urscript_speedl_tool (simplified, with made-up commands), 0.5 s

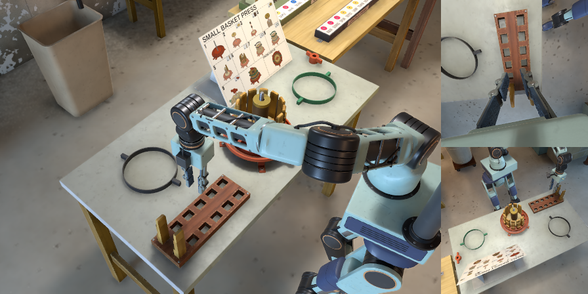R -75 970 702, 0 100 1, 84 0 -55, 30. Base. Camera 1176, 0 76 65, 100 1 0

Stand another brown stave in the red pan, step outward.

speedl(in_tool([-0.225, 0.052, 0.054, 0.00, -0.01, 0.26]), a=5)
rq_move(199)
set_base([0.000, 0.000, 0.000])
